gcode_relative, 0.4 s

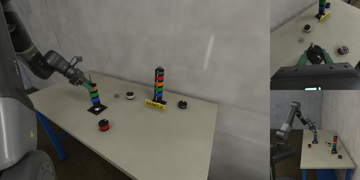R 614 -10 157, 11 -63 -77, -98 -18 1, 49. Camera -37 -194 481, 87 -8 -49, -11 -99 -4

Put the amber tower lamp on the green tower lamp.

G91 G1 X-0.1 Y0.2 Z-0.9 A-0.1 B-0.1 C0.0 S74.6
